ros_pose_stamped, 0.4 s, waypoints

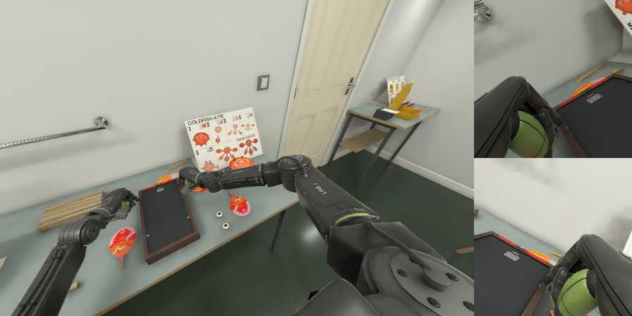R 668 -51 68, 38 39 -84, 86 18 48, 0, tips 21 44 80, 18 47 124, 6 43 75, -10 40 66, -22 39 59. L 662 132 69, 40 -38 -83, -87 13 -48, 0, tips 21 -45 80, 17 -48 125, 6 -43 74, -10 -40 66, -22 -38 60. Base. Camera 100 -41 604, 70 -37 -60, -47 -88 0
right_pose: {position: {x: 0.6678, y: -0.0513, z: 0.0681}, orientation: {x: 0.575, y: 0.767, z: 0.284, w: 0.036}}
right_gripper: {position: 0.0000}
right_thumb: {thumb_x: 0.0209, thumb_y: 0.0441, thumb_z: 0.0804}
right_index: {index_x: 0.0176, index_y: 0.0473, index_z: 0.1244}
right_middle: {middle_x: 0.0063, middle_y: 0.0431, middle_z: 0.0748}
right_ring: {ring_x: -0.0101, ring_y: 0.0401, ring_z: 0.0658}
right_little: {little_x: -0.0220, little_y: 0.0386, little_z: 0.0594}
left_pose: {position: {x: 0.6625, y: 0.1325, z: 0.0691}, orientation: {x: -0.593, y: 0.752, z: -0.285, w: 0.042}}
left_gripper: {position: 0.0000}
left_thumb: {thumb_x: 0.0213, thumb_y: -0.0445, thumb_z: 0.0804}
left_index: {index_x: 0.0172, index_y: -0.0479, index_z: 0.1246}
left_middle: {middle_x: 0.0058, middle_y: -0.0432, middle_z: 0.0744}
left_ring: {ring_x: -0.0102, ring_y: -0.0404, ring_z: 0.0663}
left_little: {little_x: -0.0219, little_y: -0.0384, little_z: 0.0597}
base: {forward: 0.0000, left: 0.0000, turn_left: 0.000}

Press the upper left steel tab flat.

right_pose: {position: {x: 0.6690, y: -0.0528, z: 0.0567}, orientation: {x: 0.575, y: 0.767, z: 0.284, w: 0.036}}
right_thumb: {thumb_x: 0.0213, thumb_y: 0.0437, thumb_z: 0.0799}
right_index: {index_x: 0.0174, index_y: 0.0483, index_z: 0.1250}
right_middle: {middle_x: 0.0059, middle_y: 0.0426, middle_z: 0.0753}
right_ring: {ring_x: -0.0101, ring_y: 0.0401, ring_z: 0.0657}
right_little: {little_x: -0.0219, little_y: 0.0387, little_z: 0.0593}
left_pose: {position: {x: 0.6619, y: 0.1319, z: 0.0518}, orientation: {x: -0.596, y: 0.750, z: -0.282, w: 0.046}}
left_thumb: {thumb_x: 0.0213, thumb_y: -0.0446, thumb_z: 0.0805}
left_index: {index_x: 0.0167, index_y: -0.0484, index_z: 0.1253}
left_middle: {middle_x: 0.0058, middle_y: -0.0432, middle_z: 0.0743}
left_ring: {ring_x: -0.0102, ring_y: -0.0406, ring_z: 0.0663}
left_little: {little_x: -0.0218, little_y: -0.0384, little_z: 0.0596}
base: {forward: 0.0000, left: -0.0001, turn_left: 0.000}
